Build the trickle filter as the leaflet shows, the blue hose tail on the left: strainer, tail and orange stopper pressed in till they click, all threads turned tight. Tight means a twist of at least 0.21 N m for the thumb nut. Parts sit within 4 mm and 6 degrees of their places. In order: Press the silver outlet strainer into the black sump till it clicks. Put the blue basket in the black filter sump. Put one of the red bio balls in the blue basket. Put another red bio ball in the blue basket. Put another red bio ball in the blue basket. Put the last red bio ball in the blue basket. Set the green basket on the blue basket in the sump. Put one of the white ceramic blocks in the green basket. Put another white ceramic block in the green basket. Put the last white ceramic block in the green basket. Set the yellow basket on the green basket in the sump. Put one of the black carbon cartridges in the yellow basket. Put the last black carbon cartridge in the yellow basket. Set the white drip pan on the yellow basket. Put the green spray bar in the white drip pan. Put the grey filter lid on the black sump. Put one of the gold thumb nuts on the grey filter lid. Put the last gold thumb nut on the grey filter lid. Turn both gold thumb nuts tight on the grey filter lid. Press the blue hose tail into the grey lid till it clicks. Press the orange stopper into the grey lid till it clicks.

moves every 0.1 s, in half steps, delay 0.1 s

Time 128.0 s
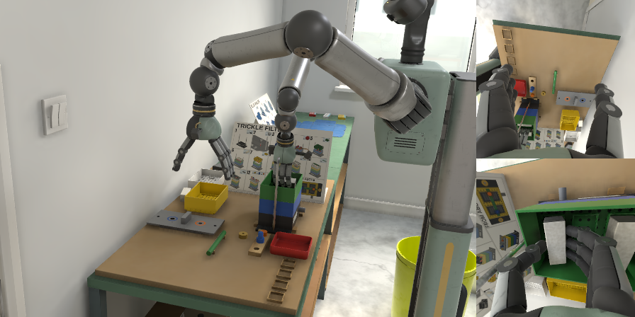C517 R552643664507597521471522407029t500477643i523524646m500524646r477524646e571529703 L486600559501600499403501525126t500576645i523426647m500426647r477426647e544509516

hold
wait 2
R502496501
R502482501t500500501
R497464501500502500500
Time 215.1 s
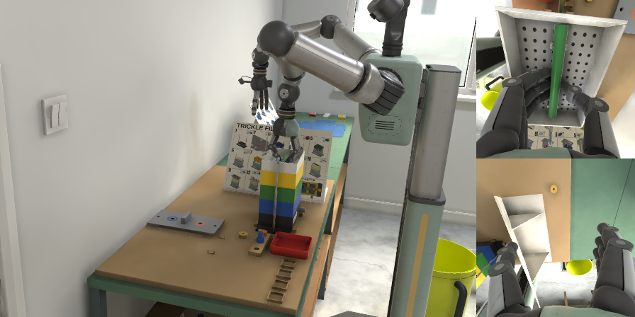C517 R531601778499600500528500596126t500426645i523573647m500573647r477573647e605510779 L551620656500600500404500527014t500516644i523485647m500484647r477484647e533516592

Lt500505500i500496500m500496500r500496500
Lt500504500
Li500497500m500497500r500497500
L501496498t500502501i500498500
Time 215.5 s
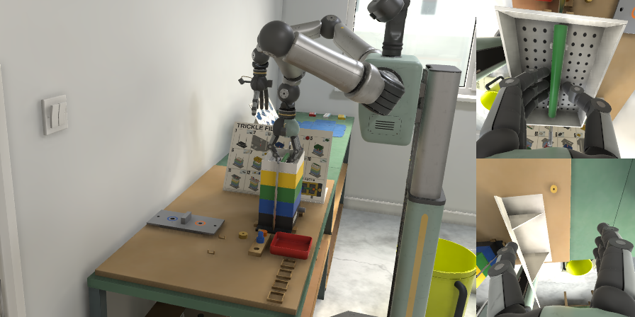C517 R531601778499600500528500596126t500426645i523573647m500573647r477573647e605510779 L551620656500600500404500527022t500520644i523481647m500481647r477480647e533516592

L501482498t500502501
L498464499m500499500
L483440499
L461428498
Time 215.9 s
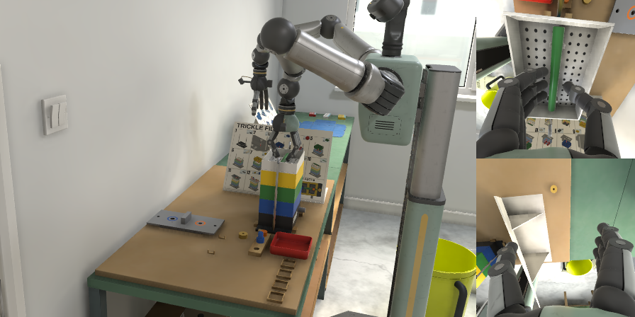C517 R531601778499600500528500596126t500426645i523573647m500573647r477573647e605510779 L550615656500600500404500527025t500522645i523480647m500479647r477479647e535514590

L432446492
L405478487e504498480
L394508482e496510489
L395524480
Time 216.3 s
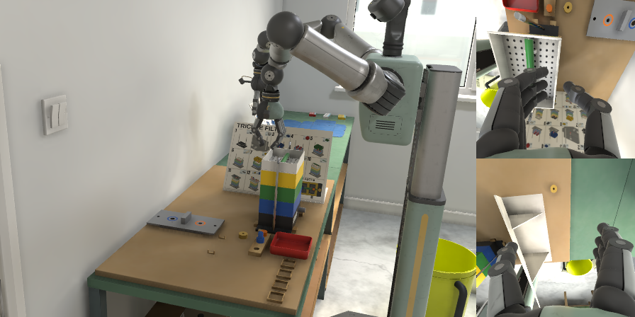C517 R531600778499600500528500596126t500426645i523573647m500573647r477573647e605510779 L533606654500600500404500527025t500522645i523480647m500479647r477479647e538510584

L398532479
L400532478
L402534479
L398534479501502503500
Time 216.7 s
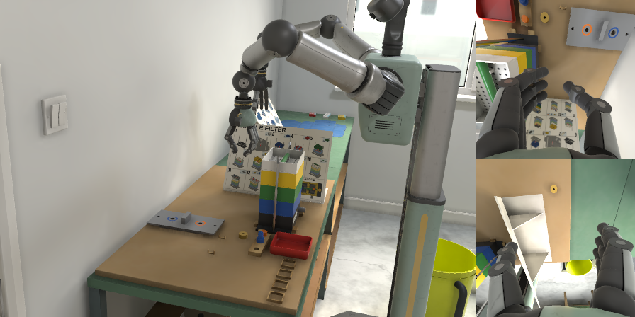C517 R531600778499600500528500596126t500426645i523573647m500573647r477573647e605510779 L508614650501600500404501527025t500522645i523480647m500479647r477479647e534516585

L400534480e486520533
L401534481e484524541
L402538479498500504500e478544541
L407548479e475560542
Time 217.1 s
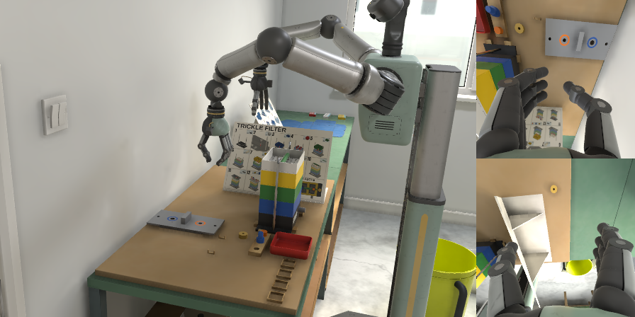C517 R531601778499600500528500596126t500426645i523573647m500573647r477573647e605510779 L489621646501600500404501528025t500522645i523480647m500479647r477479647e532520590

L420564478e477566542
L435578478e479578539
L455592478e482584531
L474600480e488588523
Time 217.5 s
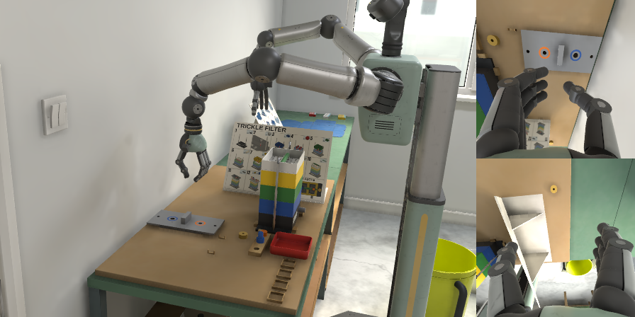C517 R531600778499600500528500596126t500426645i523573647m500573647r477573647e605510779 L471639641501600500404501528025t500522645i523480647m500479647r477479647e526538599

L486602483e495586522
L491598485
L496574494
L501550498
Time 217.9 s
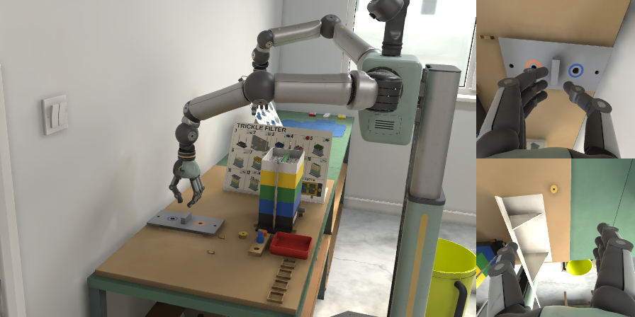C517 R531601778499600500528500596126t500426645i523573647m500573647r477573647e605510779 L468659639501600500404501528025t500522645i523480647m500479647r477479647e525553603

L503522499
hold
hold
hold
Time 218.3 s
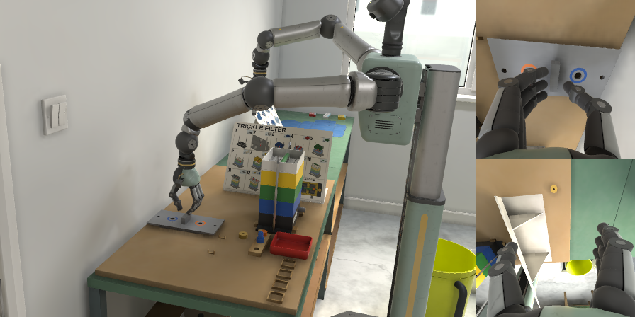C517 R531601778499600500528500596126t500426645i523573647m500573647r477573647e605510779 L468662639500600500404500528025t500522645i523480647m500479647r477479647e525555603

hold
L503506499t500503500i500498500m500498500r500498500
L504514500501502498500
L505526498i500498500r500498500
L503530499t500501500
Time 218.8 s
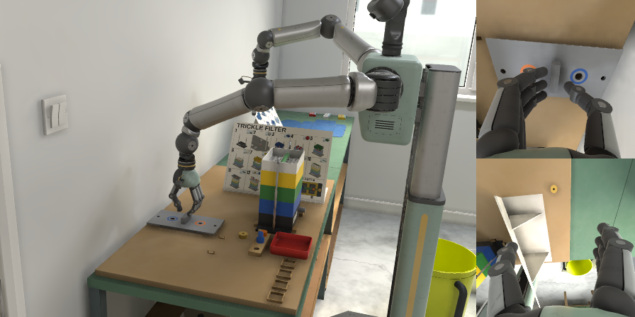C517 R531601778499600500528500596126t500426645i523573647m500573647r477573647e605510779 L468664639501600501404501529029t500524645i523478647m500478647r477478647e525558605

L503528497
L503518499
L503508497
hold
